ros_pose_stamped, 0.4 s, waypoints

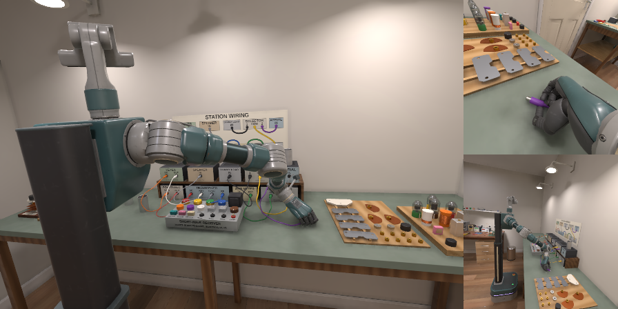R 496 -593 -4, 27 -37 -89, -80 -61 1, 5, tips 18 32 106, 18 60 108, 6 44 74, -10 40 66, -21 40 59. Base. Camera -465 -446 529, 96 20 -21, 19 -98 -6
pose: {position: {x: 0.4957, y: -0.5933, z: -0.0040}, orientation: {x: 0.871, y: -0.430, z: 0.211, w: 0.108}}
gripper: {position: 0.0051}
thumb: {thumb_x: 0.0178, thumb_y: 0.0319, thumb_z: 0.1056}
index: {index_x: 0.0185, index_y: 0.0604, index_z: 0.1076}
middle: {middle_x: 0.0062, middle_y: 0.0435, middle_z: 0.0742}
ring: {ring_x: -0.0102, ring_y: 0.0401, ring_z: 0.0658}
little: {little_x: -0.0214, little_y: 0.0395, little_z: 0.0590}
base: {forward: 0.0000, left: 0.0000, turn_left: 0.000}

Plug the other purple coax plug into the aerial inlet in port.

pose: {position: {x: 0.4955, y: -0.5930, z: -0.0054}, orientation: {x: 0.871, y: -0.430, z: 0.211, w: 0.108}}
gripper: {position: 0.0000}
thumb: {thumb_x: 0.0199, thumb_y: 0.0496, thumb_z: 0.0959}
index: {index_x: 0.0219, index_y: 0.0429, index_z: 0.0967}
middle: {middle_x: 0.0062, middle_y: 0.0435, middle_z: 0.0712}
ring: {ring_x: -0.0102, ring_y: 0.0401, ring_z: 0.0633}
little: {little_x: -0.0214, little_y: 0.0395, little_z: 0.0570}
base: {forward: 0.0000, left: -0.0001, turn_left: 0.000}
